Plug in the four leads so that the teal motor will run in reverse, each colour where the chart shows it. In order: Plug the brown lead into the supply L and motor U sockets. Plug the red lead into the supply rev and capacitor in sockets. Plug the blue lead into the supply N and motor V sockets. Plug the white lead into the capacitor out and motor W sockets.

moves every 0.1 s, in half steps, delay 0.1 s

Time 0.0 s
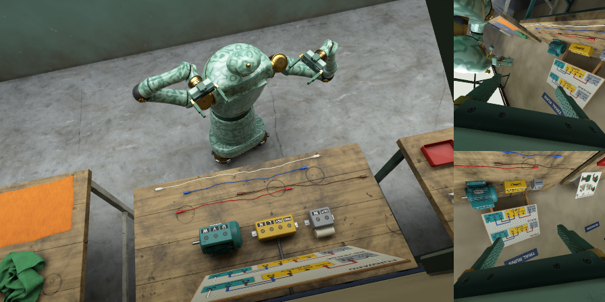C561 R463740434557529423581496558110e368757480 L560756492425507434566520428110e616820550

hold
R498496502 L498496502
R499488504e497490507 L498488502e500486512
R497478505e497478513 L499480504e499474523
R497470505e495466517 L497470507e495466527
R497464505498500498500e494456520 L497464505e493458526
R499456504e494448522 L498456502498500498500e491450526
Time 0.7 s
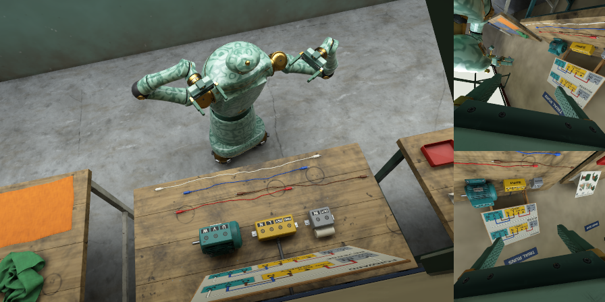C561 R463735435557529423581496558110e367750484 L560751493425507434566520428110e615812554

R499448504e497442523 L498448502e493442526
R498444502e499440523 L498444502e496438521
R498448502e498442521 L500448502e496442519
R498454502e497446517 L500454502e493450518
R498456502e497448515 L498458502e491452516
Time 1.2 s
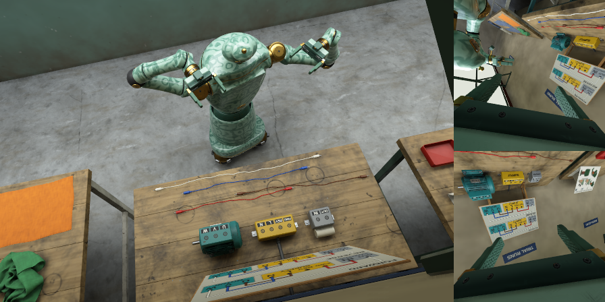C561 R463721436557528423581496558110e366735489 L560736493425506434566519427110e613797560

R498456500e497448515 L500458500e493452516
R498458500e497448515 L500458500e493454516
R500456502e497446515 L500456502e493452514
R500458502e499446513 L498458502e493454514
R500456500e499446513 L500456500e493452514
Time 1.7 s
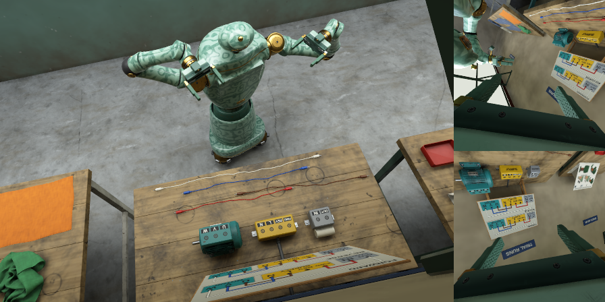C561 R463709436557528423581496559110e366721493 L560725493425506434566519427110e611784563

R498458500e499448513 L500458500e493452514
R498458500e499448513 L500460500e493454514
R500456500e499448513 L500458500e492454512
R500456500e499446513 L500456500e492452512
R500458502e498448511 L500458500e492452512
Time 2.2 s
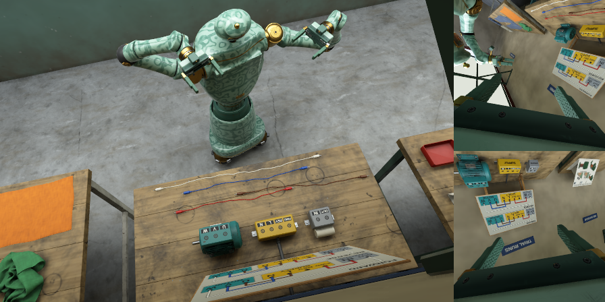C561 R463698436557528423581496559110e365706497 L560714493425506434566519427110e609772567

R500458500e500448510 L500458500e494452509
R500456500e500448512 L500456500e493452507
R500456500e500448510 L500456500e494452509
R500456500e500448510 L500458500e494452509
R498460500e500450508 L500460500e494454509
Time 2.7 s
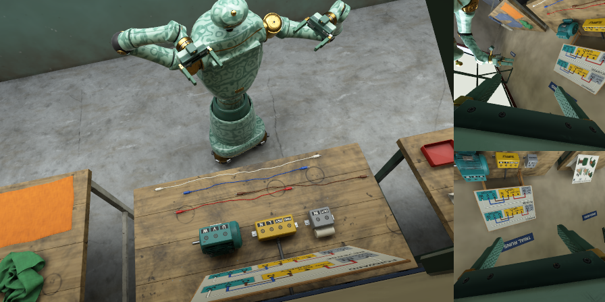C561 R463688435557528423581496559110e366692499 L560703493425506434566519427110e608759569

R500460500e500450508 L500460500e494454509
R500456500500500500500e502448508 L500456500e494452509
R500456500e502448508 L502458500502498500500e493452507
R500458500e502448508 L502460498e493452507
R500462498e501450506 L500462498e494454511
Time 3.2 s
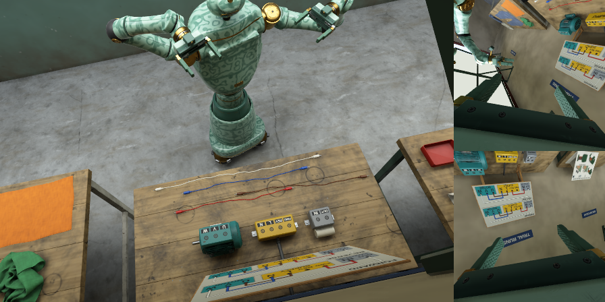C561 R463677435557528423581496558110e366679501 L560693493426507433566520428110e606747571

R502466498e501450506 L500466498e495456513
R502476498502500500500e501460504 L502474500e495466513
R500484500e500474502 L502482500500500502500e498476509
R500492498 Le499490504
R500496498 L500498498
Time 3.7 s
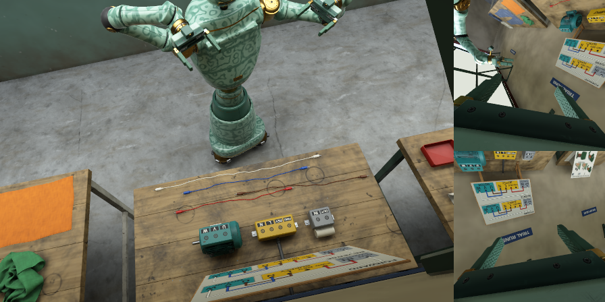C561 R463671435557529423581495558110e366670502 L560686492426507434566520428110e605739574

R500498500
hold
hold
hold
B501500499
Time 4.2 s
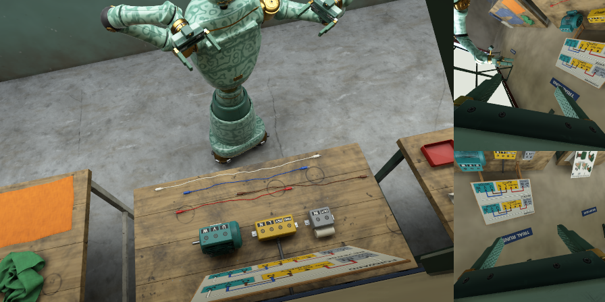C561 R463671434557529423581495558110e366670502 L560686492426506434566520428110e605739573

B503500498
B506499497
B510499495
B513499493
B515499491
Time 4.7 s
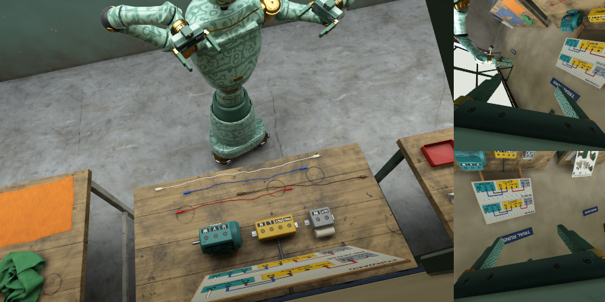C561 R463670432556529422582495557110e367670500 L561686488425506434565520427110e607739568

B518498490
B520498489
B523498488
B525498486
B527497485
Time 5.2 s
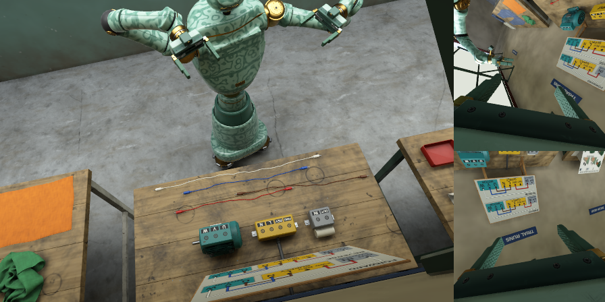C561 R462670422553529420584495554110e368670494 L562686475422506437562520425110e611739552

B529497484
B530497484
B531497483
B532497482
B533497482
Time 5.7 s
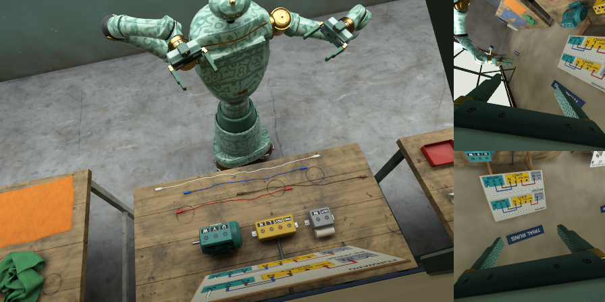C561 R460671408548529417587495549110e370670486 L562686454419506442558520421110e616739528

B534496481
B534496481
B534497482
B533497482
B533497482
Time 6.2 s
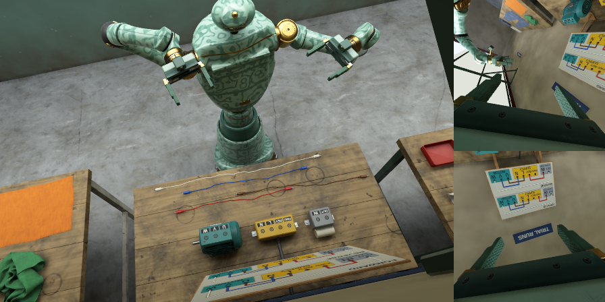C561 R456671392542529414590495543110e372670476 L561686432415507448552520417110e620739501

B532497482
B531497483
B529497484
B527497485
B526497486
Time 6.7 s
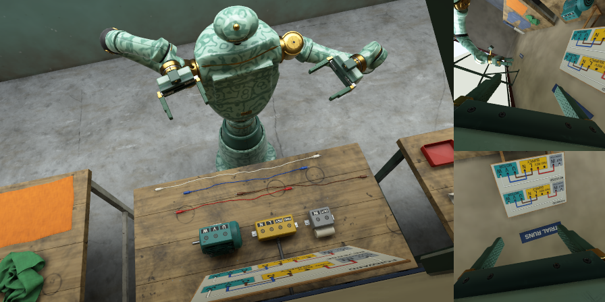C561 R451671378537529412593495537110e373670467 L559686411412507453547521414110e622739477

B524498487
B521498488
B519498489
B516499491
B513499493
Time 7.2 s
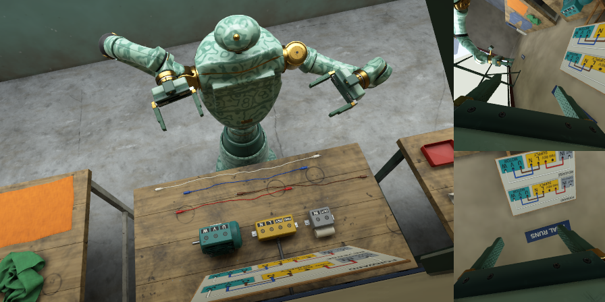C561 R447671368533529410594495533110e373670461 L557686395410507458543520412110e623739461

B511499494
B508499496
B505500498
hold
hold
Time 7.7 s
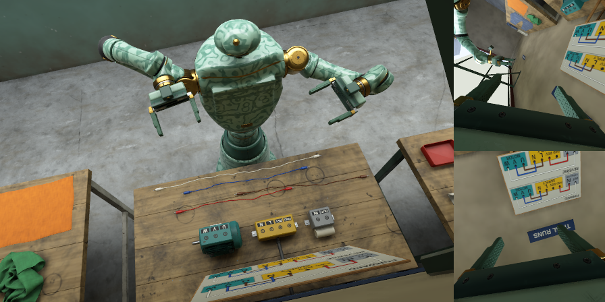C561 R446671365532529410595495532110e374670459 L556686391409507459542521411110e623739455

hold
hold
hold
hold
hold
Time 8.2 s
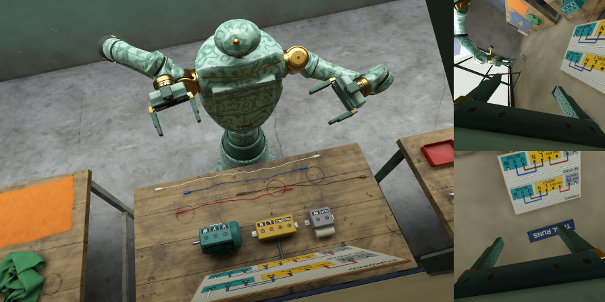C561 R446670365532529410595495532110e374670459 L556686391409506459542520411110e623739455

hold
L498500498500500502500
L497500495499500506500
L496500489498500511500e498510502
L496502480499498516500e502506510
L496504472501496522500e500514512
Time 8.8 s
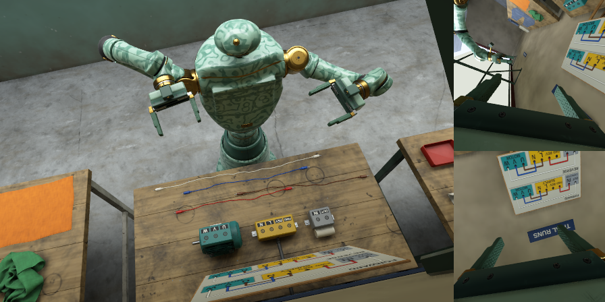C561 R446670365532529410595495532110e374670459 L555686388409499458540523411110e623741456

L497506466502494528500e498522511
L502510459503490534500e497526513
L510516451506486540500e497530517
L521524443509480543500e496530519
L531540434514474546500e494532522
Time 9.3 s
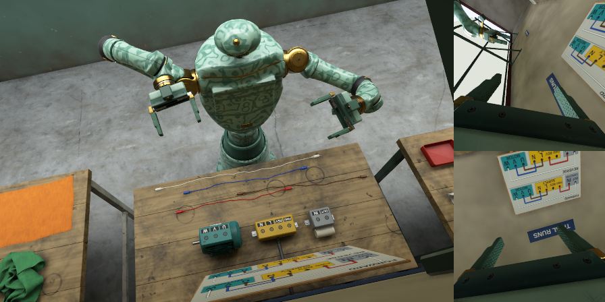C561 R446671365532529410595495532110e374670459 L557690376418474449539540417110e622747459

L542556428520468547500e495532526
L552578426526464546500e495532527
L561600428531458543500
L568626433538452537500
L571646447543450532500e495526534
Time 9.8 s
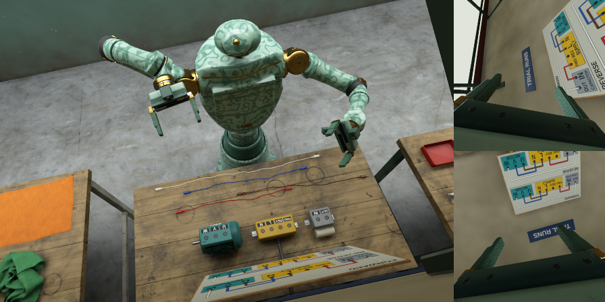C561 R446670365532529410595495532110e374670459 L571712357454464419541573445110e620756466

L572668463548448527500e493524534
L568682484551450518500e493522534
L560682504553454511500e494518532
L554682524555458507500
L547670539552462504500
